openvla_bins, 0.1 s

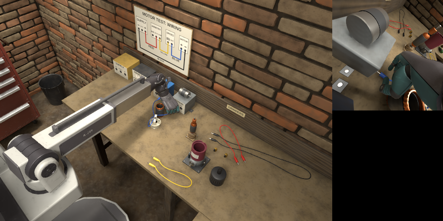R 29 0 1478, -8 56 82, 74 59 -33, 8, tips 17 29 104, 18 67 105, 6 37 87, -8 32 78, -18 32 70. Base. Camera 1957, 1 -68 -74

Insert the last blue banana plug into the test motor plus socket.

127 131 131 126 128 127 21 128 128 128 128 128 128 128 128 128 128 128 128 128 128 128 128 128 128
